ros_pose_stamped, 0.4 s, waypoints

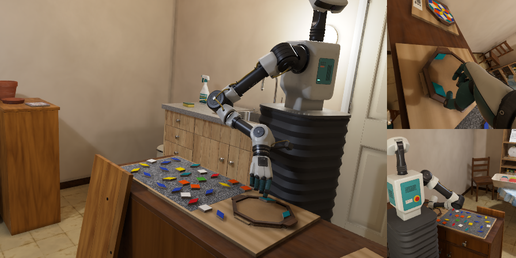R 256 -395 48, 0 0 -100, 88 -47 0, 19, tips 16 23 107, 17 70 108, 6 43 73, -10 40 62, -22 39 56. Base. Camera 1097 -1050 496, -90 39 -21, 39 92 7
pose: {position: {x: 0.2561, y: -0.3945, z: 0.0479}, orientation: {x: 0.859, y: 0.513, z: 0.000, w: 0.001}}
gripper: {position: 0.0191}
thumb: {thumb_x: 0.0164, thumb_y: 0.0227, thumb_z: 0.1069}
index: {index_x: 0.0168, index_y: 0.0704, index_z: 0.1079}
middle: {middle_x: 0.0064, middle_y: 0.0432, middle_z: 0.0727}
ring: {ring_x: -0.0099, ring_y: 0.0400, ring_z: 0.0624}
little: {little_x: -0.0217, little_y: 0.0389, little_z: 0.0561}
base: {forward: 0.0000, left: 0.0000, turn_left: 0.000}

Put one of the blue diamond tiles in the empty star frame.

pose: {position: {x: 0.2755, y: -0.4977, z: 0.0483}, orientation: {x: 0.955, y: 0.298, z: 0.001, w: 0.002}}
gripper: {position: 0.0202}
thumb: {thumb_x: 0.0169, thumb_y: 0.0227, thumb_z: 0.1075}
index: {index_x: 0.0166, index_y: 0.0708, index_z: 0.1075}
middle: {middle_x: 0.0064, middle_y: 0.0433, middle_z: 0.0737}
ring: {ring_x: -0.0099, ring_y: 0.0401, ring_z: 0.0651}
little: {little_x: -0.0212, little_y: 0.0388, little_z: 0.0593}
base: {forward: 0.0001, left: 0.0000, turn_left: 0.001}
